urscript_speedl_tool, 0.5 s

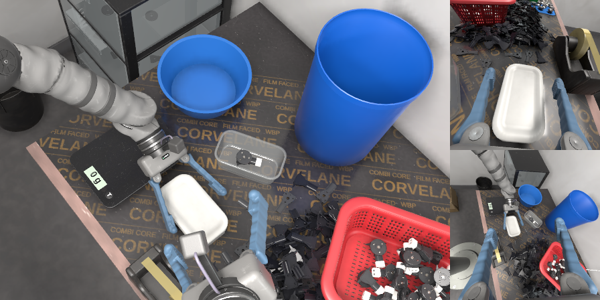R 37 684 218, -7 64 76, 80 -42 43, 124. L 17 1093 394, 56 51 -66, -76 0 -64, 124. Camera 1145, 7 89 44, 100 -7 0

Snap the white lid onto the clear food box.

speedl(in_tool([0.000, 0.000, 0.000, 0.00, 0.00, 0.00]), a=5) # right
rq_move(0) # right
speedl(in_tool([-0.041, -0.001, 0.026, 0.00, 0.00, 0.00]), a=5) # left
rq_move(0) # left
